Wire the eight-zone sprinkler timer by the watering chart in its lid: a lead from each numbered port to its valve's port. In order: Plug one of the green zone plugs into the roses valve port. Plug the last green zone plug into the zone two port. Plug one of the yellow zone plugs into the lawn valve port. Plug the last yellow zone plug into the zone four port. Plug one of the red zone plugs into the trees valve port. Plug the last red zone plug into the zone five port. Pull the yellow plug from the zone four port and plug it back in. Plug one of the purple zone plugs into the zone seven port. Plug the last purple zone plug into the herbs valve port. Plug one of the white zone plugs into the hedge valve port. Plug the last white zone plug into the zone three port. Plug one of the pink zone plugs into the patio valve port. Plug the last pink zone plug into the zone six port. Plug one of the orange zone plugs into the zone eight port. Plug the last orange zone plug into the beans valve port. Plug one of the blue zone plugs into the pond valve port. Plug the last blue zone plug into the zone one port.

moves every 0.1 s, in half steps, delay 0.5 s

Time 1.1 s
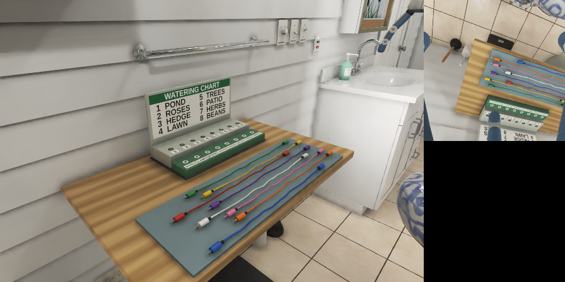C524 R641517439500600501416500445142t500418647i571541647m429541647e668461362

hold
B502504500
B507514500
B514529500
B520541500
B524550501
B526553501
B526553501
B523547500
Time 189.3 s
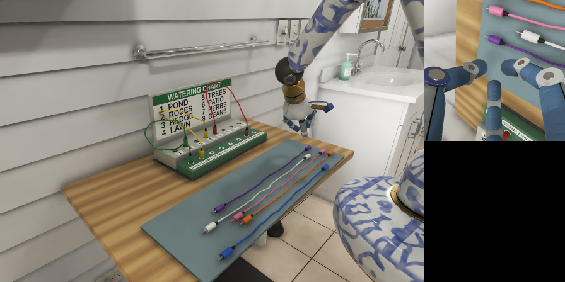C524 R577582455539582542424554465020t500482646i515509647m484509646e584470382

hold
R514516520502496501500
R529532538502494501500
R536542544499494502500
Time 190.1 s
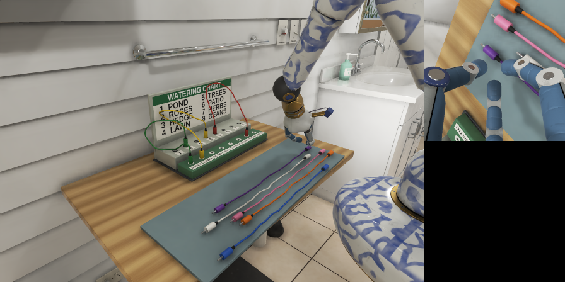C524 R581592458544579543444562445020t500482646i515509647m484509646e575476386

R502512501
hold
hold
hold
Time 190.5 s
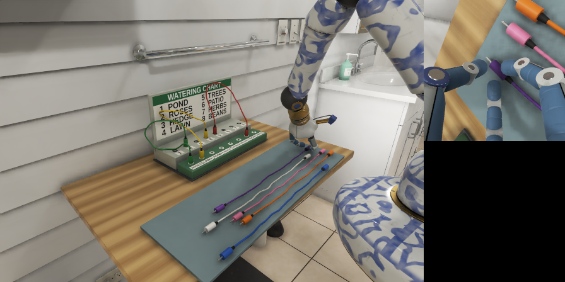C524 R587600465542579545445562443020t500482646i515509647m484509646e571482393

Rt500505500i496499500m504499500
hold
Rt500505500i496499500
Rt500505500i500501500m500501500
Rt500505500
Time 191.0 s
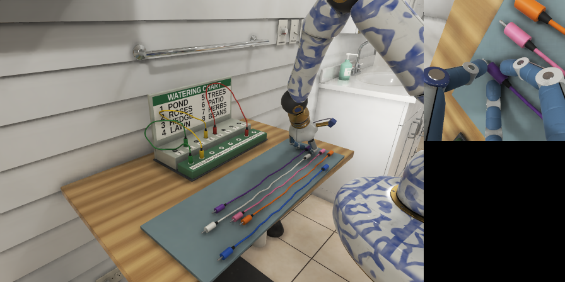C524 R587602465542579545446562443019t500482646i515508646m484508646e569484394

Rt500500499i498500499m502500499
Rt500502498i493497497m507497497
Rt500503498i493496497
R500484500
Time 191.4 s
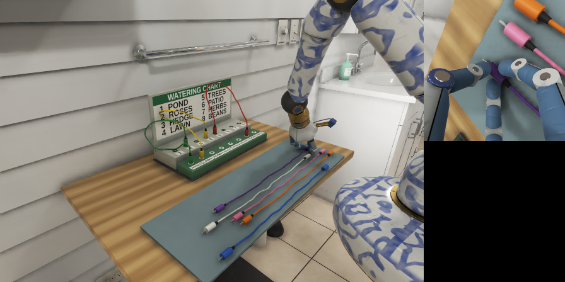C524 R587602465542579545446562443013t500488647i513507647m486507647e569484394

R499454502i494498498
R487434502502500501500
R461434502504500501500t500501500
R433450505508502503500i493499497
R413470506509502505500m507499498
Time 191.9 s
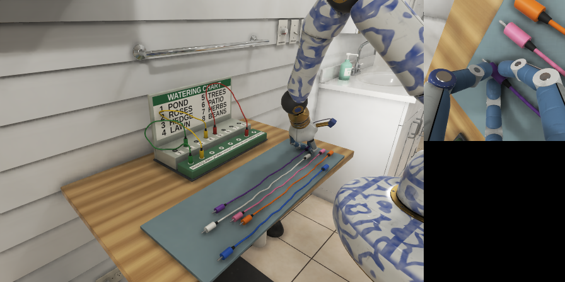C524 R587602466542579545446562443011t500489646i512506646m487506646e569484394

R402482509509502505500
R396488507511500506500
R396490509511500506500
R396490509511500506500t500500499
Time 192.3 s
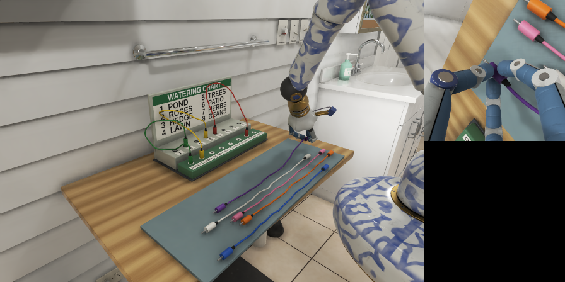C524 R584591466541579546445562444009t500491646i512506646m487506646e576477390

R408500511511500506500
R426520513507500504500i493500497
R453526514
R480516508502500501500t500501499i495498497m506498497
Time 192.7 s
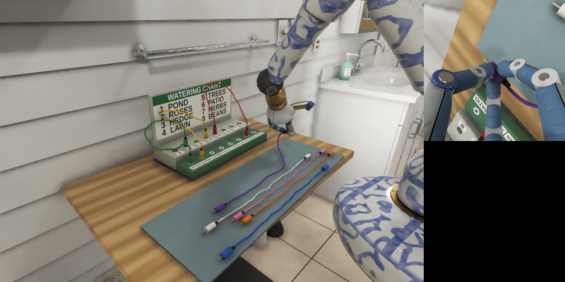C524 R564586467539577551442563448009t500491646i512506646m487506647e571479388

hold
Rt500501500
Ri494499498
Rm505499498
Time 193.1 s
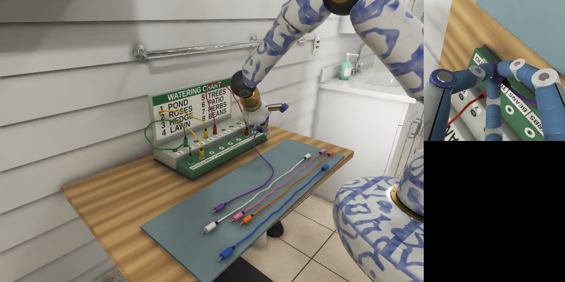C524 R545586469536575556440565453009t500490645i512506646m487506647e563486388

R500504500506500506500
R501510503514500513500
R501514503521502518500
R499514502523502520500
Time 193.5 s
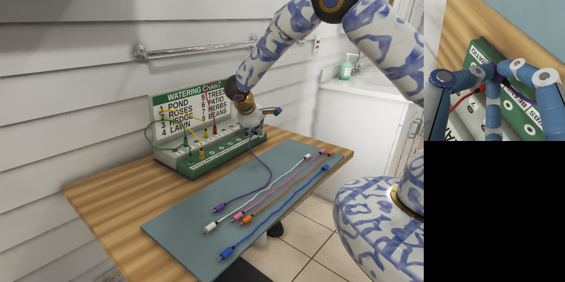C524 R542588470536574556440565453009t500491645i512505646m487506646e561489389

R499516502524500523500
R502516501524500523500
R502516501522502522500
R501516503522502522500e444550428
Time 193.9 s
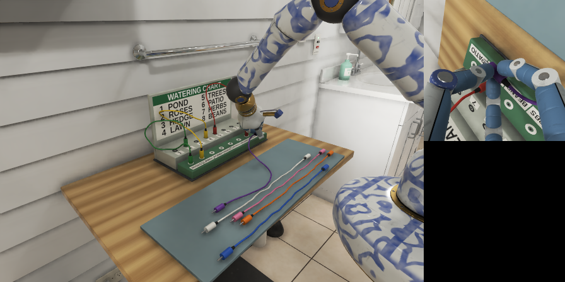C524 R542589471533573560437564457009t500491645i512505646m487506646e560488387

R501514503518500517500e449554434
R497508501510500508500i493500497
R499506504
R498506506
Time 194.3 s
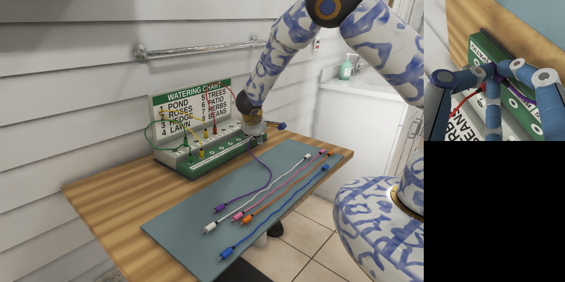C524 R542592472522566571427560467009t500491645i512505646m487506646e555491378

R497506503
hold
R497502501505504498500i497500499m503499499
R494504500512512489500i500500501m501500500
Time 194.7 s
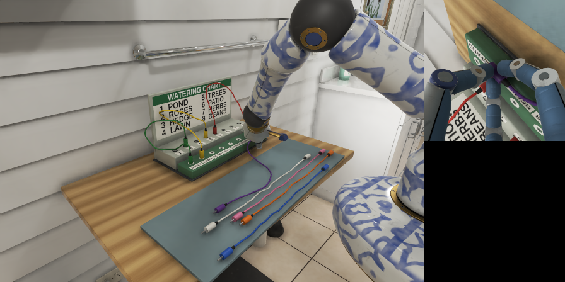C524 R541595472515560579420554474009t500491645i512505646m487506646e546499367

R491506501517520481500t500499500i501501500m499501500
R493508502520522477500t500498500i501502500m499502500
R493510502522520478500t500498500i501502500m498502500
R493508502522518480500
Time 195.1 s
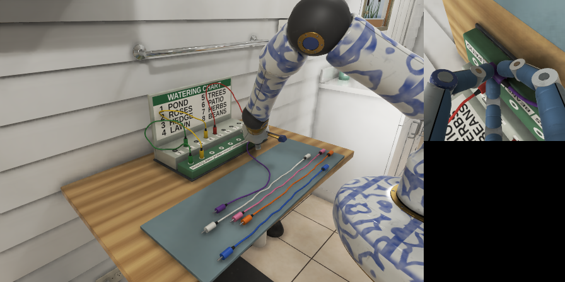C524 R541596473515560579420555474009t500491645i512506646m487506646e545501368

R496506501518516485500t500499500i501501500
R498506499510508491500m501499500
R500502500503502497500i500500499m501499500
Rt500502499
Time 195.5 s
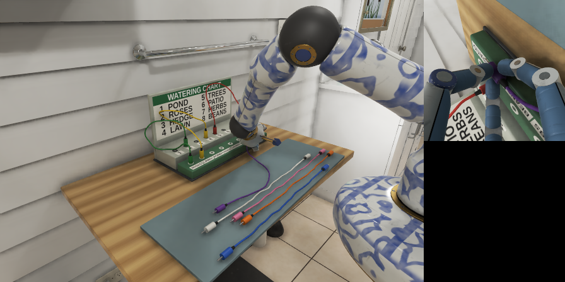C524 R540596473531548582425565490011t500490645i514506646m485506646e542507370

hold
Rt500502499
hold
Rt500498501i497500501m505499500
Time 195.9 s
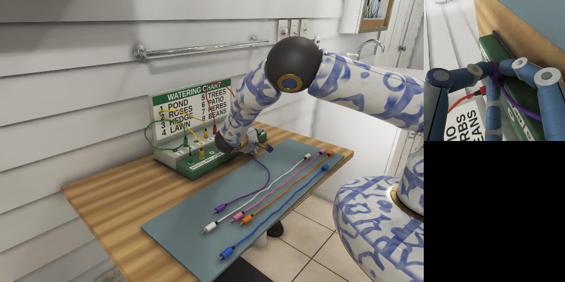C524 R539597473544534583432573506015t500486646i514507647m484507647e538517370

hold
Ri497499501m505499500
Rt500501500i498499499m503499499
Rt500505498i493496496m508497496
Rt500509495i488494492m513494492
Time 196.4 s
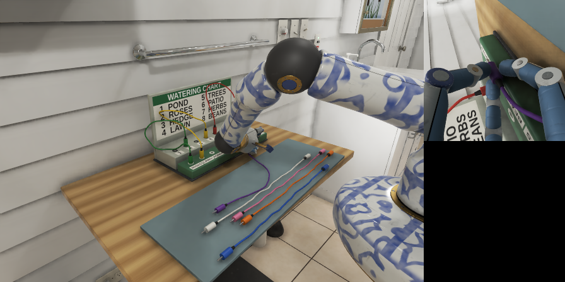C524 R539597473544534583432573506014t500487645i514507646m485507647e538517370

R503494497t500510495i486493492m514493491
R509484492i487494493
R517464489496500505500t500508496
R520444490491498514500
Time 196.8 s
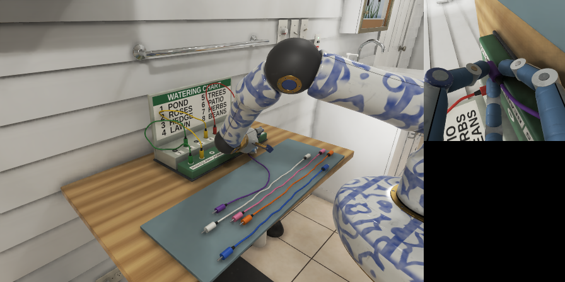C524 R539597473544534583432573506012t500486646i513506647m488506647e538517370

R527428496483498526500
R528418503478498535500
R529412508474496540500
R526410509471496543500
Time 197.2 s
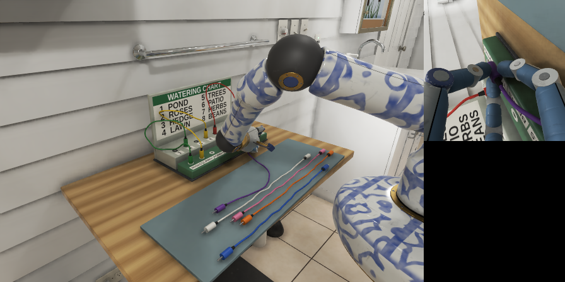C524 R540595472544534583432573506009t500487645i512506646m489505646e538516369

R526414511471498543500
R521418518471498541500
R511426525471498541500
R499436534471498541500
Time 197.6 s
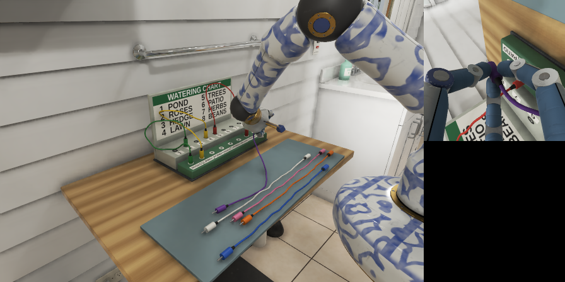C524 R546580472533552578419558496009t500487645i512506646m489505646e549495369

R490450543469500540500
R477464554469500542500
R466478562467498541500
R457488570467498541500i487495493m513494493
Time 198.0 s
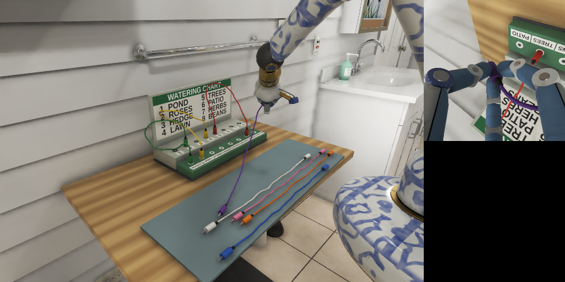C524 R550564474512575565406529484009t500487645i512506646m489505646e577472376

R449496576467498541500
R446502579467498541500
R449520576466498539500
R453544570467500535500
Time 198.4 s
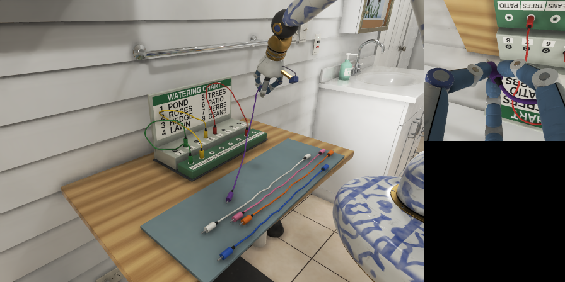C524 R547554483489587548402497481009t500487645i512506646m489505646e592468386

R465572554472500526500
R480598529481500513500
R482602502485500499500
R475588481487500489500
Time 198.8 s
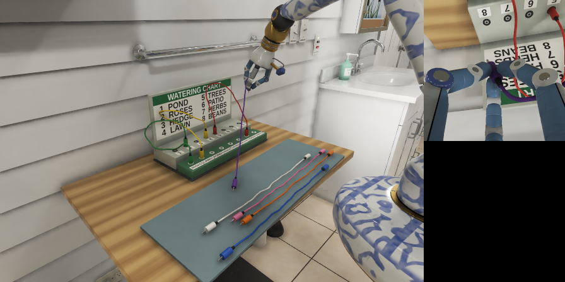C524 R536553498464589527407467484009t500487645i512506646m489505646e594478406

R465562467484500484500
R457532458481500481500
R464512464484500484500
R482504479492500491500
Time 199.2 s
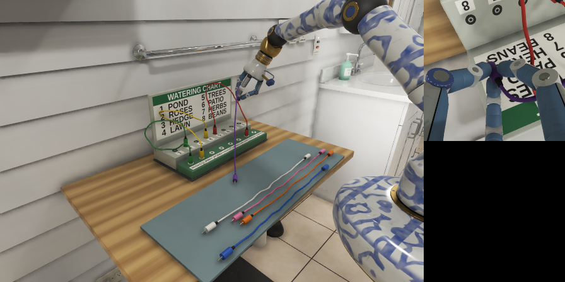C524 R530568506452587512412453492009t500487645i512506646m489505646e593496425

hold
hold
R500500500
hold
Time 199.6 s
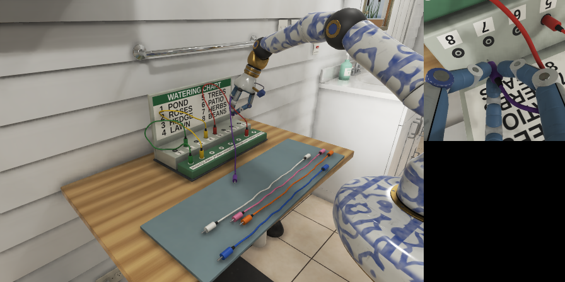C524 R522579499462592501408462497009t500487645i512506646m489505646e585505428

R500500500498500499500
R500508500
R501514503496500499500
R501518503496500501500
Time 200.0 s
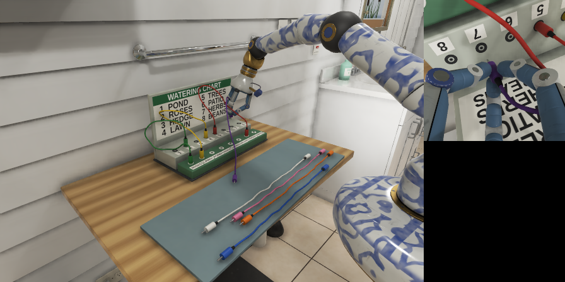C524 R521579498464593499407464497009t500487645i512506646m489505646e582506427

R501518503496500501500
R502518501496500501500
R502518501496500501500
R501518503496500499500
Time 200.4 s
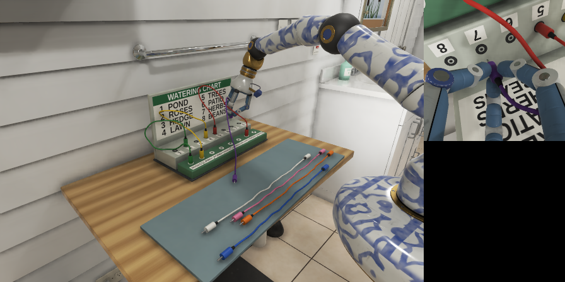C524 R521581498464593498407464498009t500487645i512506646m489505646e582507428

R499514502
R498512499500500500500
R501510498
hold
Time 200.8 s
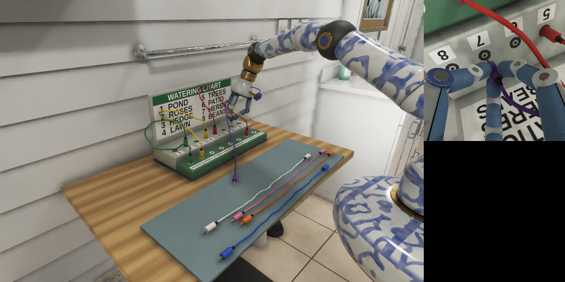C524 R522584498464593495407464499009t500487645i512506646m489505646e582511430

hold
hold
hold
R500512500t500514493i480489487m520489486
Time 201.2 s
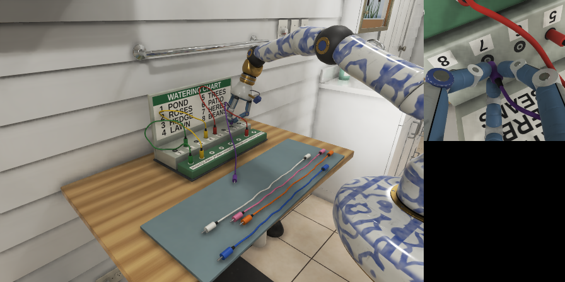C524 R522587498464593494407464499009t500488645i512506646m489505646e581514431

R500520500t500520488i473485480m527485479
R500524500t500520488i473485479m528485478
R498524499
R498530499
R498534499
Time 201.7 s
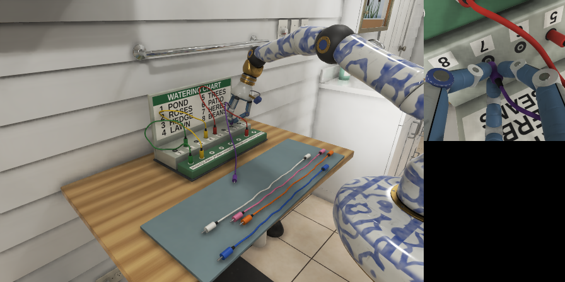C524 R522587498464593494407464499009t500488645i512506646m489505646e582514431

hold
hold
hold
hold
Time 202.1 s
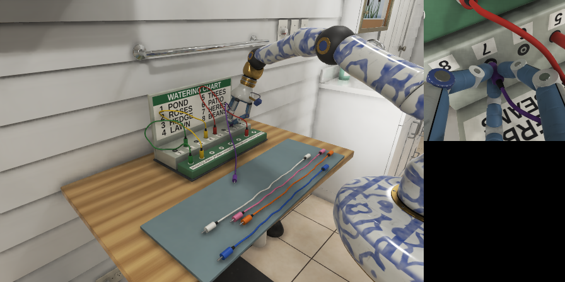C524 R522589498464593495407464499007t500490644i511506645m490506646e582515431

R496510501
R496500501t500517490m526484480
R496498501t500510494i480489487m519488487
R498498499t500498500i495498497m503498497
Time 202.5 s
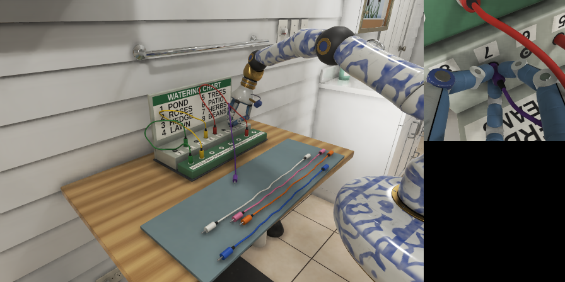C524 R522591498464593495407464499007t500491643i512507645m490507645e582515432

Rt500489502i507505501m492505501
Rt500488502i508507501m490507501
Rt500488503i509507502m490507502
Rt500495501i505503501m495503501
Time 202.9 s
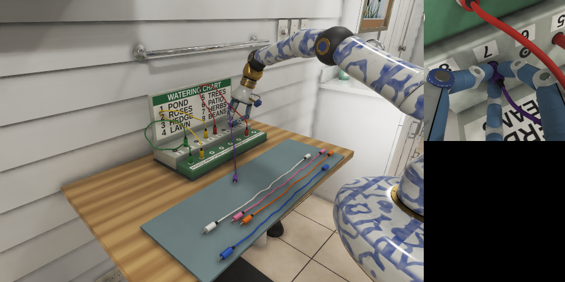C524 R522590498464593494407464499007t500490644i512506645m490506645e582515431

R500500500t500496501i501501500
Rt500496502
hold
Rt500496502m501500500
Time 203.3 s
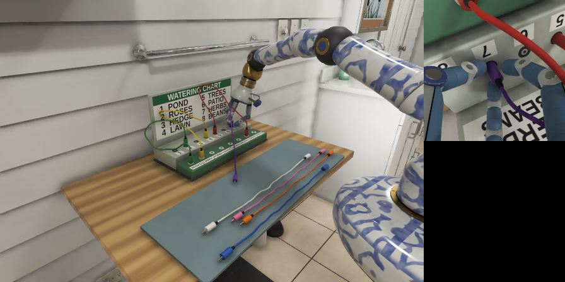C524 R522590498464593494407464499024t500480645i517510646m483510646e581515431

hold
hold
Rt500495502
hold
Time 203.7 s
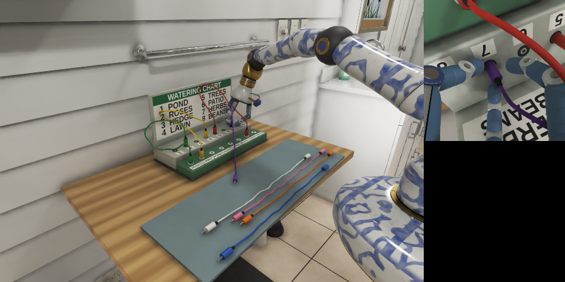C524 R522590498464593494407464499030t500478646i520512646m479512647e581515431

R500490500t500489501i504502500m496502500
R500468500t500488501
R500442500t500492500m496502500
R503424499503500503500t500501499i502501500
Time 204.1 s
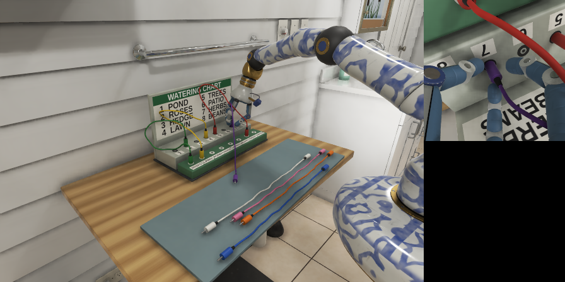C524 R522590498465593494407464499030t500478646i520512646m480512647e581515431

R503412497506500506500t500505499i502501500
R506404496508500509500e513442473
R506400496508500509500
R504402495508500509500
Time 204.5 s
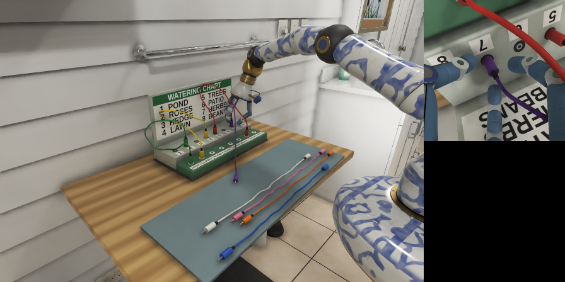C524 R522585498465593494407464500041t500468647i523513646m477513647e582514431

R504402495509500510500i499500500
R506402496509500510500
R506402496508500509500
R506402496508500509500
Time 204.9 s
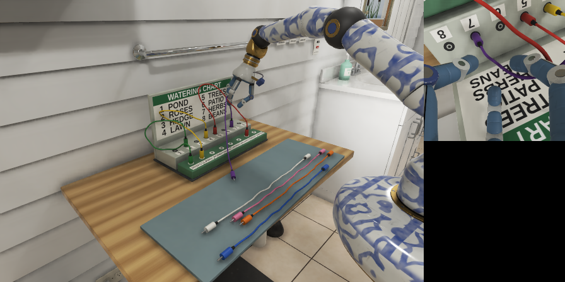C524 R522567498460592499408460498041t500471646i525514646m476514647e584504427

R516414484500506506500t500505500i496497500m504497500
R536432464486516504500t500510500i492495500
R557460445473528497500t500505500i496497500m504497500
R571488433463536492500t500505500i496498500m505497500
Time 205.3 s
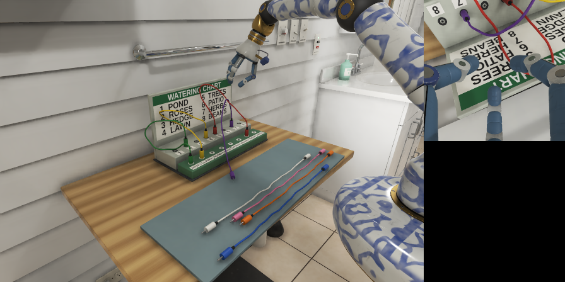C524 R523546497454589505411454495040t500472646i524514646m476514647e588494422

R567512428456538487500t500503500i497498500m505498500
R552530429455540484500t500501499i498499499m502499499
R528544431456540481500t500506498i492495497m507496497
R503558429457542479500t500501500i498499499m503498499
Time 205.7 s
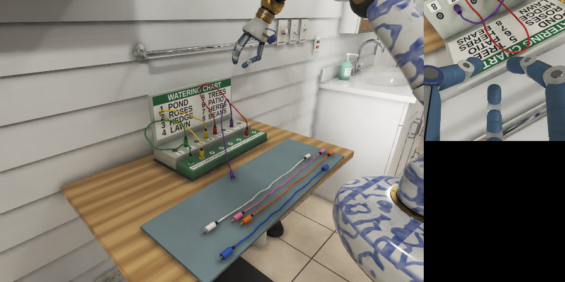C524 R528530492451587505413451504030t500478647i520511647m479512647e592487416

R481570432457542477500t500506498i493496497m508495497
R468574432459540478500t500509496i490494494m511493494
R464578433460540476500t500498501i503502502m497502502
R463578435463542473500
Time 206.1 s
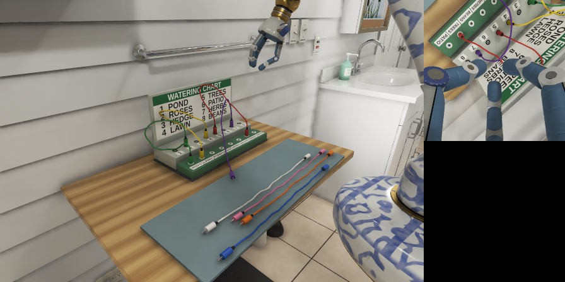C524 R541533477458590492416465541022t500481646i516510646m483510646e597477408

R463578435464542471500
R463576435464540469500
R465578435467540467500
R463578435469540466500
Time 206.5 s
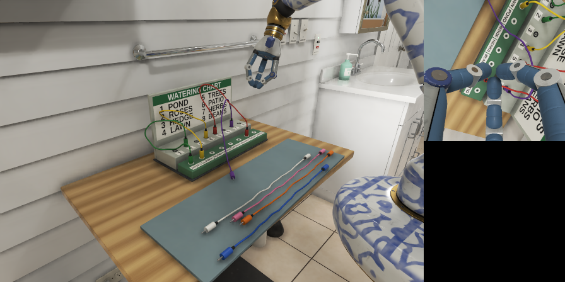C524 R537547462467591475430494571003t500489643i508504642m493504642e593477405

R463578435469538466500
R464578437470538464500e442548508
R473580450472536463500
R481580468474534464500
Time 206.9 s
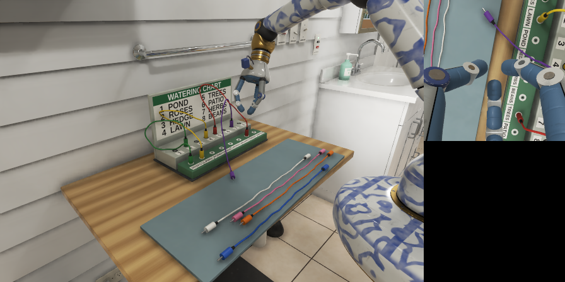C524 R529564448477589460456528586020t500482646i515509646m485509647e585482407

R491564484482524473500
R498534495492512487500
hold
hold
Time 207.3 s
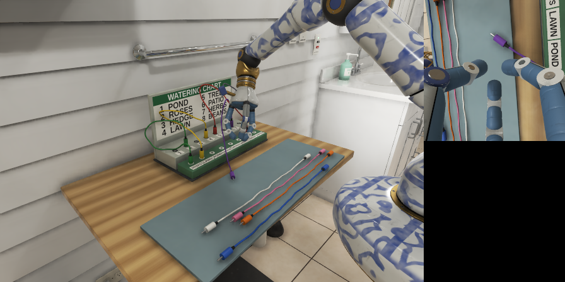C524 R522580434486583446491553584020t500482646i516509647m484509647e574490409

hold
R491514482499486502500
R484530467499474502500
R478538459500468500500
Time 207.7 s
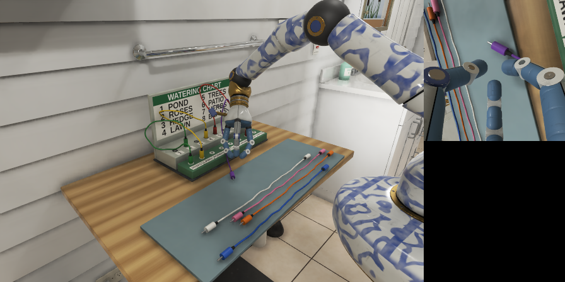C524 R520591431491579439512562578020t500482646i516509647m484509647e567501412

R481538464500472500500
R489534475499482502500
R496528488499492502500
R499518496
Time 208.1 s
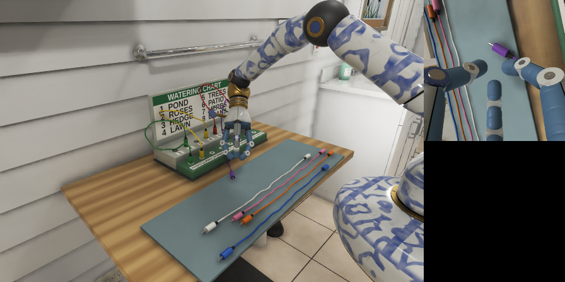C524 R519593429494579438507562578020t500482646i516509647m484509647e566501412

R500510500
hold
hold
hold
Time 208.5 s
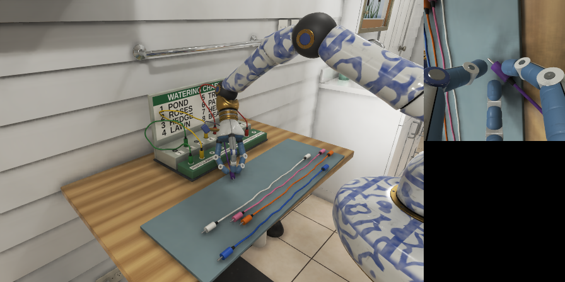C524 R516600423504578438493562578020t500482646i516509647m484509647e560507411

hold
Rt500504500i496499500m504499500
hold
Rt500505500i496498500m505499500
